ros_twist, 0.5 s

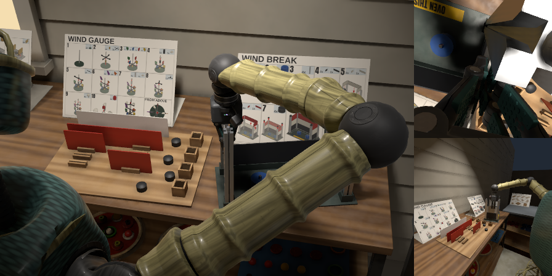R 665 -140 185, 0 0 -100, -50 86 0, 2. Base. Camera -322 -611 1040, 70 38 -61, 45 -89 -3

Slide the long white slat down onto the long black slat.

twist: {linear: {x: 0.001, y: 0.001, z: -0.001}, angular: {x: 0.00, y: 0.00, z: 0.00}}
gripper: {position: 0.016}
cmd_vel: {linear: {x: 0.000, y: 0.000}, angular: {z: 0.000}}
